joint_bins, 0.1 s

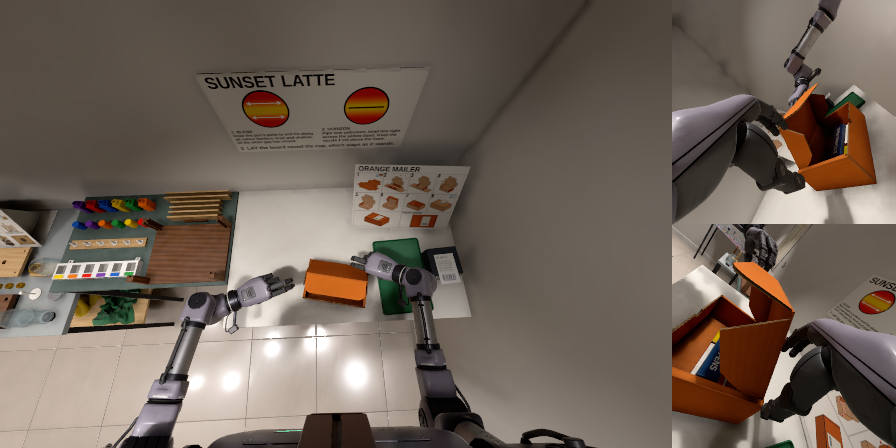R joints -12 1 99 58 -63 -87, 375 -109 124, 27 29 -92, 34 86 37, 81, tips 15 -2 124, 25 94 125, 5 95 126, -11 40 66, -27 37 59. L joints -21 25 98 108 -62 -111, 305 180 166, 36 -56 -74, -15 75 -64, 70, tips 15 -4 125, 24 -89 125, 5 -89 126, -11 -40 66, -27 -38 60. Torso joints 739. Base. Camera 216 -1 976, 36 -1 -93, -2 -100 0

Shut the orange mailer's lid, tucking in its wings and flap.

145 128 112 124 112 129 218 128 128 128 128 128 128 128 128 128 128 128 128 128 128 128 114 135 147 127 142 134 187 128 128 128 128 128 128 128 128 128 128 128 128 128 128 128 128 128 128 128
